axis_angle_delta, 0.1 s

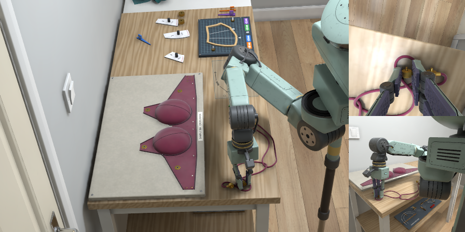R 485 55 24, 0 7 -100, 100 3 0, 16. Base. Camera 798 1261 1366, -7 -76 -65, -98 16 -8

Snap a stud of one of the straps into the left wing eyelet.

position: 0.0 0.0 0.0; rotation: 0.67 0.73 0.09 0.1; gripper: 1.3
base: 0.0 0.0 0.0
